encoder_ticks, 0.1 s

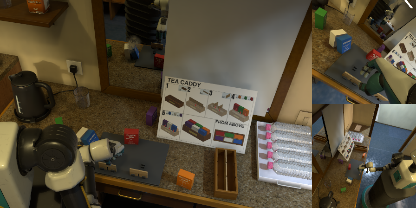R joints -20 10 119 -7 -65 26, 332 -299 83, 0 0 -100, 94 -33 0, 20, tips 15 30 124, 24 64 125, 6 64 125, -10 40 66, -21 39 59. Torso joints 430. Base. Camera -560 -352 1230, 72 -11 -68, -12 -99 3
1815,2156,3406,1968,1311,2349,20,15,30,124,24,64,125,6,64,125,-10,40,66,-21,39,59,430,0,0,2048

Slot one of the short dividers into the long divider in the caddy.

1816,2157,3401,1969,1315,2353,20,15,31,124,24,65,125,6,63,125,-10,40,66,-21,39,59,430,0,0,2048
